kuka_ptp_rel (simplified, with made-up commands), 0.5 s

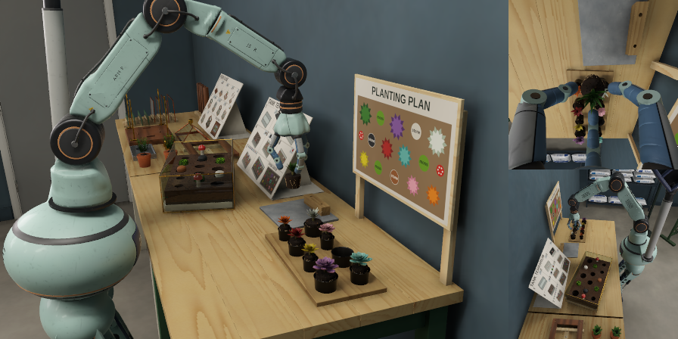R joints 6 29 91 0 54 22, 536 -61 197, 1 0 -100, 88 -48 1, 51, tips 0 -34 146, 29 17 146, -29 17 146. Torso joints 317. Base. Camera 60 -1293 626, 27 91 -32, 95 -30 -4

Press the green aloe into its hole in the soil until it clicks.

PTP_REL {A1 -12.36, A2 -2.92, A3 2.70, A4 -1.35, A5 0.31, A6 15.07}
GRIP(36.9)
